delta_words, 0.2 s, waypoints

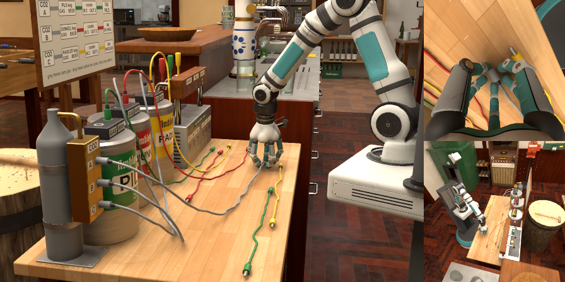R 182 528 1622, 3 99 13, -25 13 -96, 34, tips 0 -26 147, 23 -8 147, 14 20 147, -14 20 147, -22 -7 147. Base. Camera 547, 0 27 96, 100 0 0

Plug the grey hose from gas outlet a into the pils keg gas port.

R down 6 near 2 tipaway 1 tipright 1 close 22t500507497i492503497m495493497r505493497l507502497 B500500500
